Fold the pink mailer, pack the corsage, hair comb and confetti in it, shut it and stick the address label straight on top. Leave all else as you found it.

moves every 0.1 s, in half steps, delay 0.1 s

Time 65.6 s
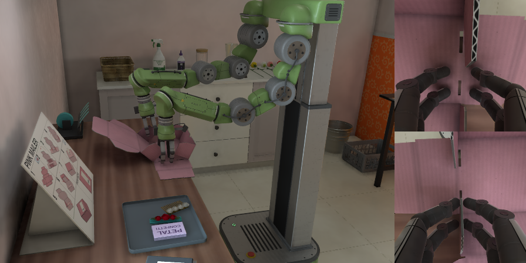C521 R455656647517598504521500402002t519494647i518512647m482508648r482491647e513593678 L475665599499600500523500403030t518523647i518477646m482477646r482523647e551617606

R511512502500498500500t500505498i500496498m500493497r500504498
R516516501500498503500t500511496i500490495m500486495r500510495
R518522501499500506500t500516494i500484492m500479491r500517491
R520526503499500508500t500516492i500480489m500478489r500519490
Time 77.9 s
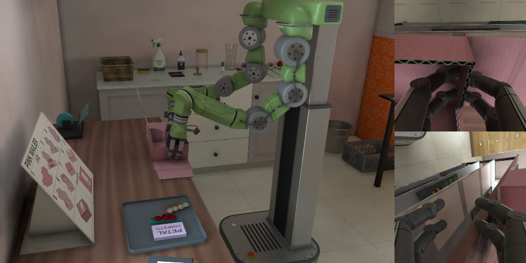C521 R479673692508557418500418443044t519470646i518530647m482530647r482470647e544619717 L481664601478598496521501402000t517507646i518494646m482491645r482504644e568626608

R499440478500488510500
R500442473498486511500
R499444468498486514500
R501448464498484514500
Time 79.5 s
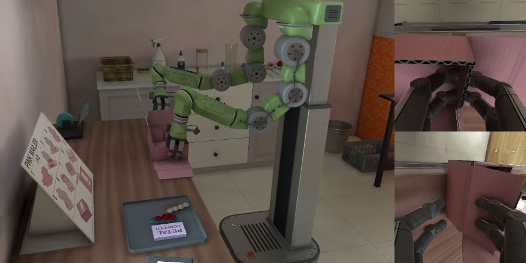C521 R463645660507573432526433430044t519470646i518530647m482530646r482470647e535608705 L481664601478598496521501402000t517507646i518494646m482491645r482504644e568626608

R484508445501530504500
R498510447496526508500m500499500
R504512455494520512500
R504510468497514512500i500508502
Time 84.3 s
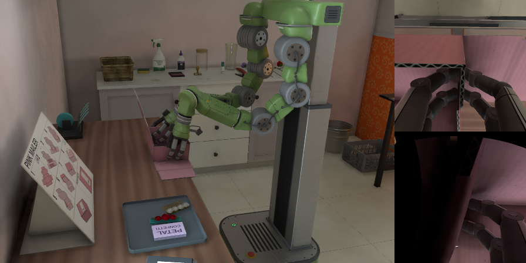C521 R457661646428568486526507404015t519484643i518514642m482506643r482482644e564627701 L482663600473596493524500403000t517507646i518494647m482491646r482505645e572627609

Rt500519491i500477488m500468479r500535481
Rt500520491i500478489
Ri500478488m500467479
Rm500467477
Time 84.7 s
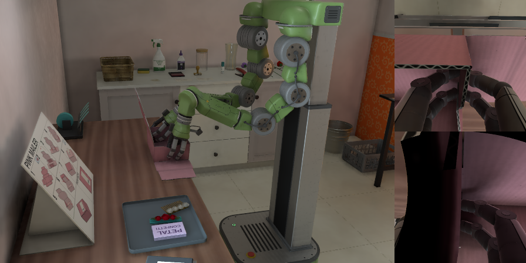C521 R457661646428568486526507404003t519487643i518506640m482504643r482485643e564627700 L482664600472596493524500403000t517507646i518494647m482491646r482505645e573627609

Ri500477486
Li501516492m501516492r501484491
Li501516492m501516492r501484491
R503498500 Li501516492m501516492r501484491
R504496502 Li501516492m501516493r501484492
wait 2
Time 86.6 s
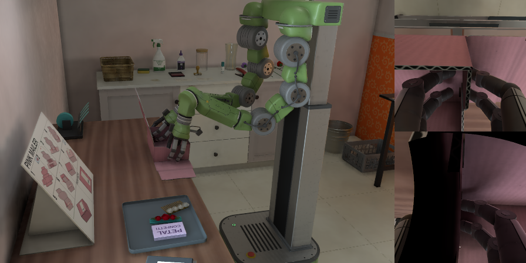C521 R458661646428568486526507404003t519488643i518506640m482504643r482486644e564627701 L482664600473596493524500403025t518521646i518479646m482478646r482519646e573628609

Lt501506500i500488500m500499500
Rt499519490i500475484
L501490502t500498500i500502500m500504499r500496499
L500472500t500491498i500512498m500511497r500490497
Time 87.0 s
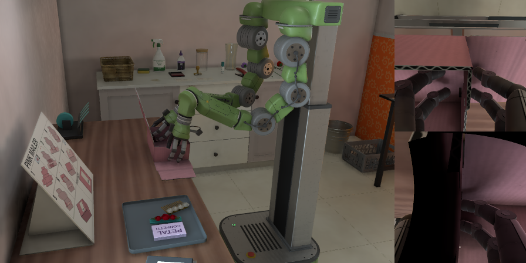C521 R458661646428568486526507404003t518487643i518506640m482504643r482486644e564627701 L482663600473596493524500403040t519525646i518469646m482478646r482522646e573627609

L499452498501500494500t500486497i500520496m500517495r500484495
L498440494504498485500t500485495i500522494m500519493r500482493
L497438492506498478500t500505502i500498503m500491503r500509503
L495444489507498475500i500491504
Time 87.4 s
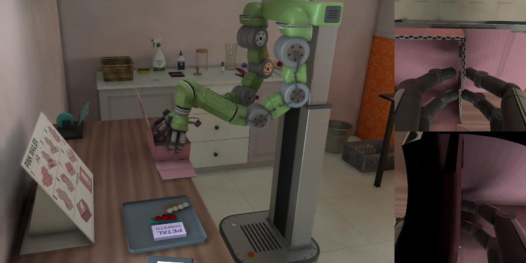C521 R458660646428568485526507404003t518487643i518506640m482504643r482485644e564627701 L482652599482598495525500403007t519512643i518489642m482491642r482509642e565620608

L495454489507498475500m500482505r500518505
L497464492505498479500m500492501r500508501
L499476496502498486500m500498500r500502500
L502488499
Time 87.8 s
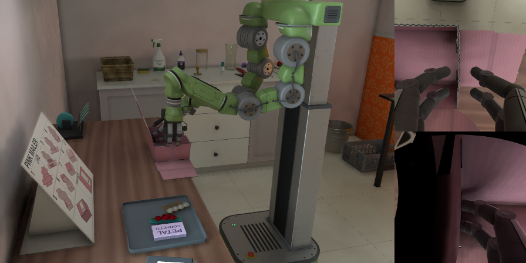C521 R457661646428568486526507404003t518487643i518506640m482504643r482485644e564627701 L481645598495600499526500403029t519522647i518478646m482476647r482524647e557611606

hold
Lr500499500
hold
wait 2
Rt500519490i500475483m500467477 L503498500
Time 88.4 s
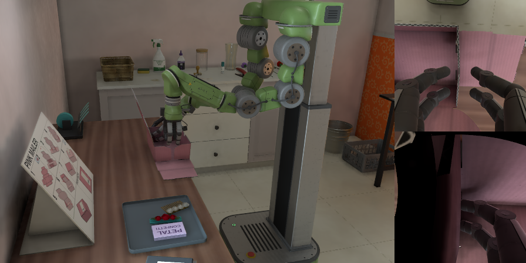C521 R458661646428568486526507404003t518487643i518506640m482504643r482485644e564627701 L481645597497600499527500404029t519523647i518477646m482477647r482523646e555609606

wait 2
L503498500
hold
L505498496t500503500i500497500m500498500r500503500
L515496479507500502500t500507500i500493500m500493500r500507500
Re499502498 L529494454512500506500e529490479
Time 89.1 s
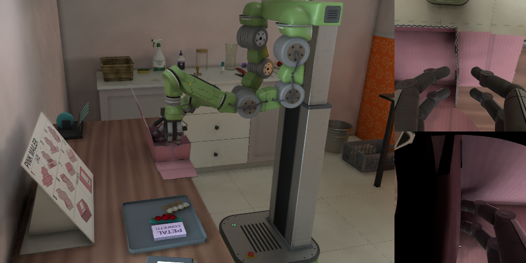C521 R457661646428568486526507404003t518487643i518506640m482504643r482485644e564627701 L482644596496600500526501404034t519525647i518475646m482475647r482525647e557609605

L544500428520496507500i500495500m500495500e541492465
L554510411529494509500e544500458
L558526406536490508500
L556540407539486506500
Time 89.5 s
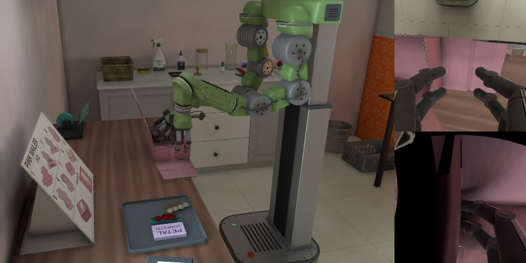C521 R458661646428568486526507404003t518487643i518506640m482504643r482485644e564627701 L491646581490598516529518406043t519529647i518470646m482470647r482530647e564608600

L557548409541484505500
L558550413542484507500
Rt500519491i500475482 L561556424541486509500
L564570436543490511500
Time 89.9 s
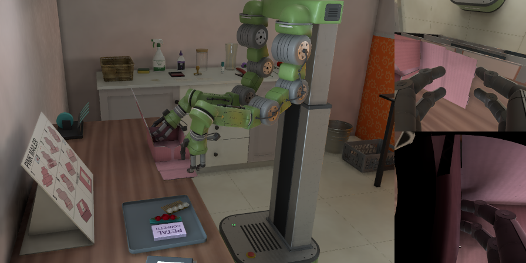C521 R457661646428568486526507404003t518487643i518506640m482504643r482485644e564627701 L504657562481586548537551423043t519530647i518470646m482470647r482530647e571610586

L560584456543492515500
L548592477542494517500
Re499498498 L528596507538496514500e502540462
L506590535530498510500
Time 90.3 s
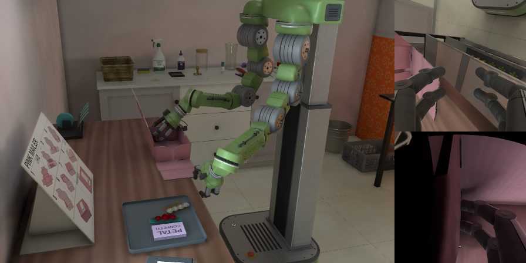C521 R458660646428568486526507404003t518487644i518506640m482504643r482485644e564627701 L513673556471567569534574442043t519530647i518470646m482470647r482530647e573614577

L495564554516498505500
L488532555507498502500
L493510538
hold
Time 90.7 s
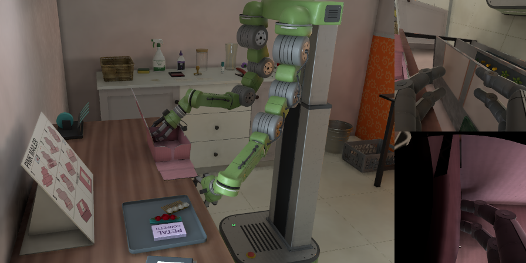C521 R457661646428568486526507404003t518487644i518506640m482504643r482485644e564627701 L512685566468556576531582452043t519530647i518470646m482470647r482530647e572621577

hold
hold
L501484502498502501500
L500468503498504501500
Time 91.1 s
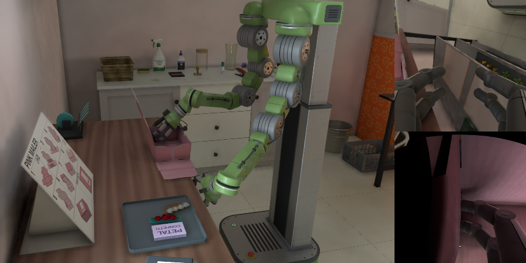C521 R458661646428568486526508404003t518487644i518506640m482504643r482485644e564627701 L512685566468557576531582452043t519530647i518470646m482470647r482530647e573621578

L499452506498504504500
L499442506498506504500
Ri500474481 L498436507499508506500
L494434509498508507500
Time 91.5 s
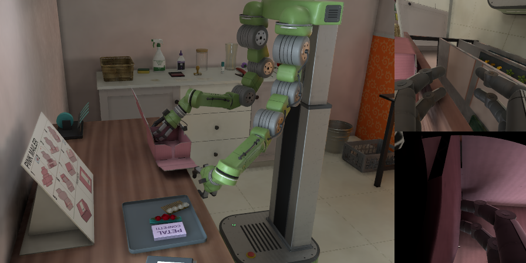C521 R458660646428568485526507404003t519487644i518506640m482503643r482485644e564627701 L511673567469557576527582449043t519530647i518470646m482470647r482530647e574617580

L493438515497510510500
Rm499469478 L491440521497512510500
L489442525497514512500
L487444529495516514500
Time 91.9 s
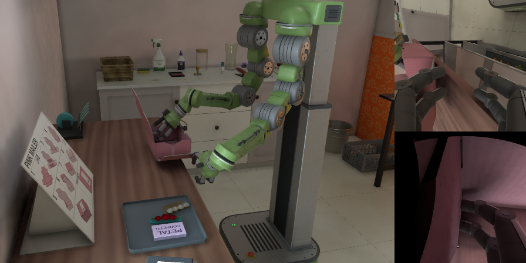C521 R458661646428568485526507404003t519487644i518506640m482503643r482484644e564627701 L509660571471557577516582445043t519530647i518470646m482471647r482530647e574612583

L484448536495516514500
L482452540495516514500
L477458544492516513500
L474464546491516511500
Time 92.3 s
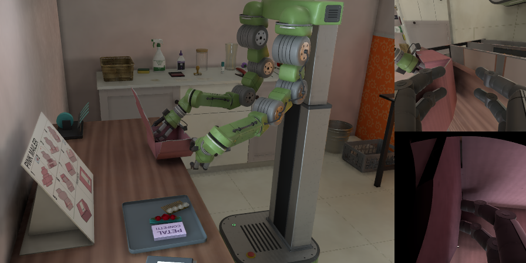C521 R458661646428568485526507404003t519487644i518506640m482503643r482484644e564627701 L506651577474558577504580441043t519530647i518470646m482471647r482530647e574609586

L466470542490514510500m500498499
L455474533488508504500
L445482523486502498500
L442488515486496495500m500498500
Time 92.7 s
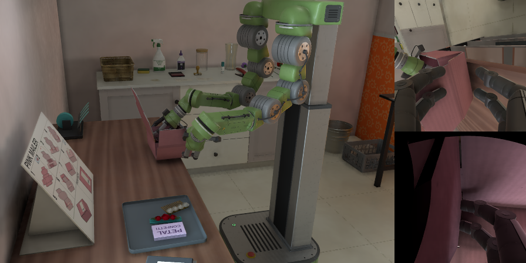C521 R458661646428568485526507404003t519487644i518506640m482503643r482485644e564627701 L496646585478565573496574433043t519530647i518470646m482471646r482530647e569608589

L441492514487490492500m500498501
L441494514486484491500
L442496515487478492500
L447498522489472495500
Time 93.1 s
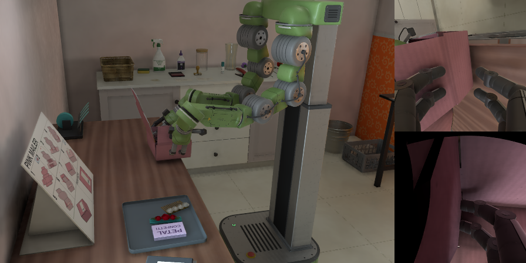C521 R457661646428568486526507404003t519487644i518506640m482503643r482485644e564627701 L484645587477572565505568427043t519530647i518470646m482470646r482530647e564608589

Rt500519490m499469479r499536479 L456502535496470501500
L469508545500472507500
L480510544501476512500m500501500
L488510538499482513500i500491503m500501500
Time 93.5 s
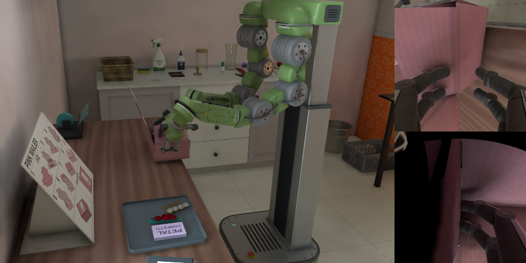C521 R457661646428568486526508404003t519486644i518505640m482503643r482485645e564627701 L475646595462573557519567428034t519530647i518479643m482469647r482530647e566613595

L495508524498490511500i500487504
Li500488503
Li500491502
hold
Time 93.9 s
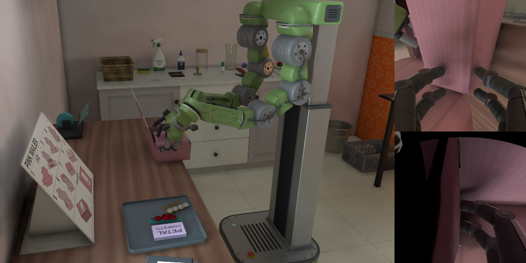C521 R458661646428568486526508404003t519486644i518505640m482504644r482485645e564627701 L473647597456571555519567428046t519530647i518467647m482470647r482530647e569616597

Li500497501
L504500505491496501500i500499501
L503500508482494503500i500501500
L501502512472490506500
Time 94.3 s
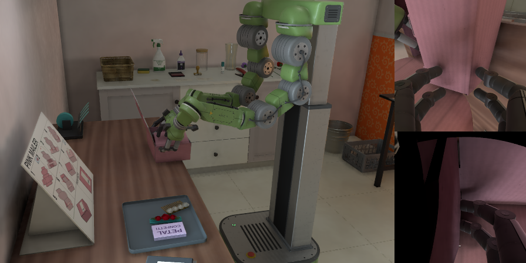C521 R457661646428568486526508404003t519486644i518505640m482504644r482485645e564627701 L474647598454574550520563425048t519530647i518466648m482470647r482530647e571617599

L499504513466488508500i500502500
L499506513463488510500i500502500
L501506512461488511500i500503500
L500508510461490511500
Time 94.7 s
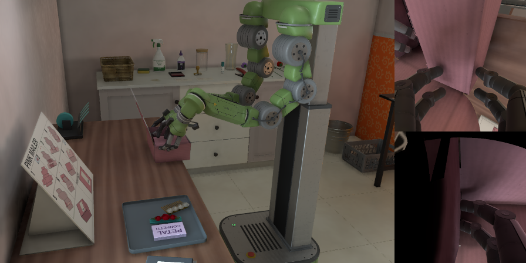C521 R458661646428568486526508404003t519487644i518505640m482504644r482485645e564627701 L473648599446580525524543413047t519530647i518467647m482470647r482530647e578620605

L498510511459490512500i500503499
L498512511461492514500i500503499
L500514510461494514500i500503499
L499518508462494516500t499500500i500503500
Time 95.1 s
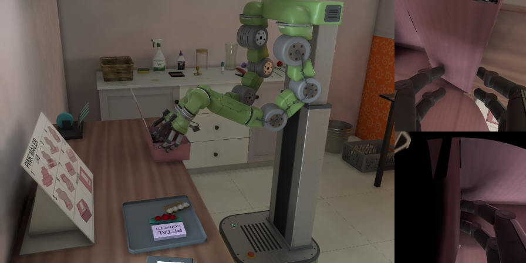C521 R457661646428568486526508404003t519487644i518505640m482504644r482485645e564627701 L472650600438579499526520406044t519530647i518470646m482470647r482530647e584624609

L499522508463496514500
L502524506469498515500
L504524505475500513500i500501500m500503500r500497500
L501524504480500507500i500499500m500505500r500495500
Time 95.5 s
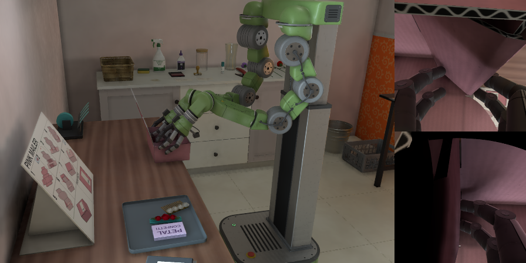C521 R457661646428568486526508404003t519487644i518505640m482504644r482485645e564627701 L472654601430569481527501404044t518530647i518471646m482470647r482530647e591627611

L497522502483500500500t501500500
L499522498m500505500r500499500
L502522496496500498500m500505500r500500499
L504520495m500505500r500500499
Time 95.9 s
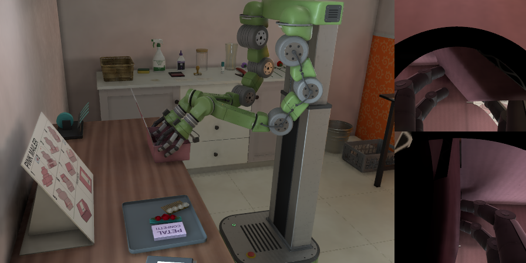C521 R457661646428568486526508404003t519487644i518505640m482504644r482485645e564627701 L472658601430567476527494404045t519530647i518470646m482476647r482530647e591628611

L504518495m500505500
L504516492m500505500
L504512492m500505500r500501501
L504506492m500505500
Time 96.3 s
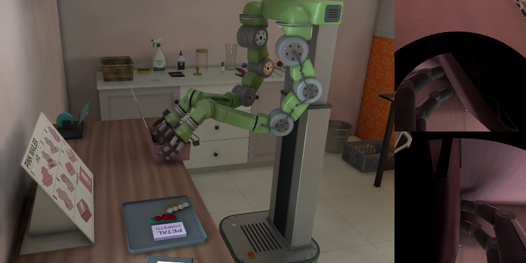C521 R458661646428568486526508404003t519487644i518505640m482504644r482485645e564627701 L472660600430568476527493404045t519530647i518470646m482481647r482530646e592628611

L504504492m500505500
L504502492m500505500
L504500495t500494499i500508499m500508497r500491498
L502500493t500481494i500526492m500525488r500473491
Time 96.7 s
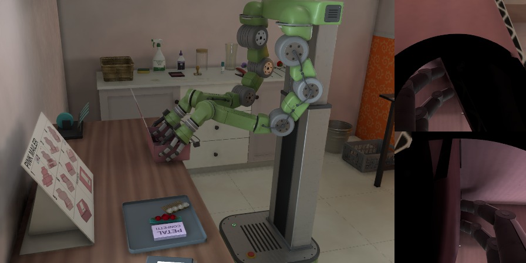C521 R458661646428568486526507404003t519487644i518505640m482504644r482485645e564627701 L472661598431568476527493404043t519530647i518470646m482484647r482529647e592629610

L504500492t500471488i500540482m500538476r500460481
Lt500473488i500539480m500538474r500463481
L504498495t500482491i500534482
Lt500486493i500518491m500530480r500471485
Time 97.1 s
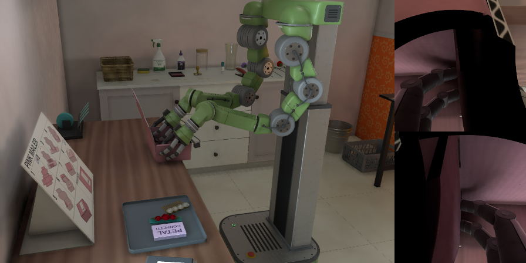C521 R458660645428568485526507404003t519487644i518506640m482504644r482486645e564627701 L473661597431568475528493404003t519513642i518493639m482495642r482514642e592629610

L503496500500500500500t500486493i500512495
hold
hold
hold
R489500485t500514494i499480487m499475485r499528485 L489498481t500492496i500506498m500522486r500480491
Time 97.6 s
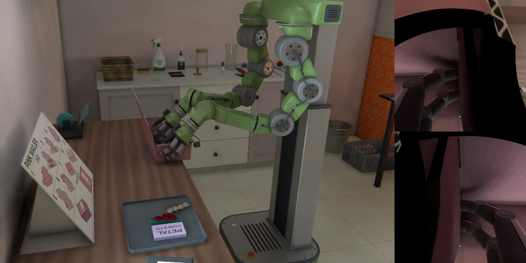C521 R458660646428568485526507404003t519487644i518506640m482504644r482486645e564627701 L473661597432569475528493404004t519512642i518492640m482495642r482514642e592628610

R476500468t500508496i499487491m499482490r499521490 L474498462t500498499i500498502m500515492r500488495
R462500448t500505498i499491494m499487493r499516493 L459496441501504502500t500501501i500493504m500511495r500492498
R454500434500502497500t500502499i499495497m499490495r499513495 L449496426t500503501i500490504m500508497r500495499
R450498428t500501500i500497498m499492496r499510496 L445494418500502500500t500504501i500490503m500506497r500498499
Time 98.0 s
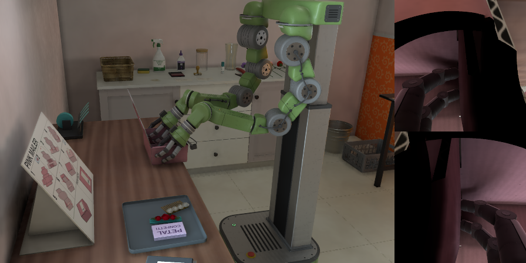C521 R453661639428568485526507404004t519487644i518507640m482505644r482485645e558626696 L468661590432569476527493404007t519513642i518490642m482494643r482514643e587628610

R450498428t500499500i500498499m499493497r499508497 L445494418500502500500t500505502i500498500m500505498r500499500
R450498428500500497500t500498501i500499500m499494498r499506498 L445494418t500505501i500500499m500504498r500501500
R454498430i500500501m499494498r499505498 L448494419500502500500t500504501i500500499m500504498r500502500
R460496442t499500500i500504503m500492497 L457492430t500496500i500505499m500510498r500496500
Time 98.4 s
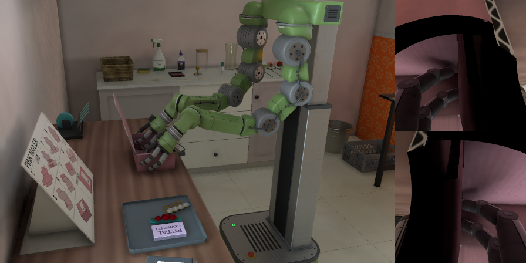C521 R441661621429569486525507404008t519485644i518509641m482507645r482485645e542619680 L455662572432569477525493404020t519519644i518484644m482492644r482515643e570626604

R471498457t500500499m500492497 L468492449t500495500i500504500m500510498r500496500
R485498479m500493497r500504498 L483492473t500496500i500503500m500510497
R496496495500502500500t500499500 L495494489r500498500
R502498506i500501500 Lm500509496
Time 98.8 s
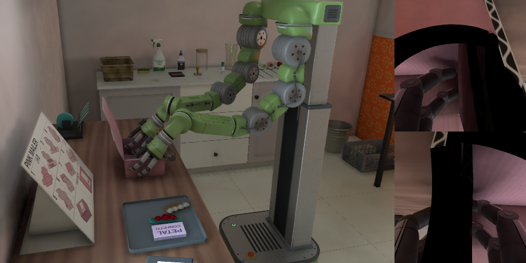C521 R436660613429569486526507404012t519485644i518512644m482507645r482486645e537616674 L449661563432570478525493403012t519515644i518487643m482492646r482514644e565624601

hold
R499500506500500500500i500501500 Lr500498499
Rr500503499
hold
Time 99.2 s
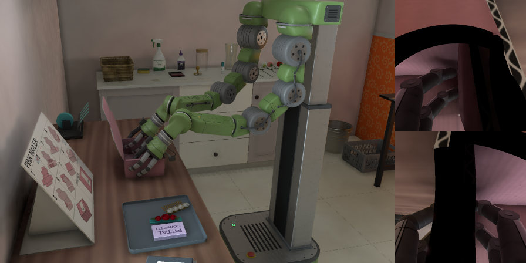C521 R436660613429569487525507403013t518484644i518513644m482508645r482486644e537616674 L449661563432569477525493403013t519515644i518487643m482492646r482514644e565624601

Rm500493497 Lm500508497
R501498502 L501498502500500500500
hold
R502498503 Lr500498500
